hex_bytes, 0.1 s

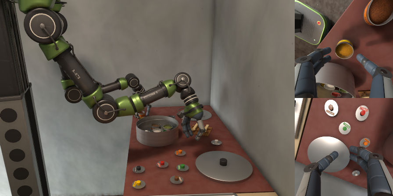R 183 495 1001, 1 100 1, -60 0 80, 27, tips 0 -23 145, 12 22 147, -12 21 147. L -51 584 1493, -1 99 -12, 78 9 62, 63, tips 0 41 145, 12 -39 147, -12 -40 147. Base. Camera 1448, -1 30 95, 100 3 0

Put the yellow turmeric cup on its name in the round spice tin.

800800800800800800C8680080080080080080080080080080D802858800800800931800800800800800800800800800800800800
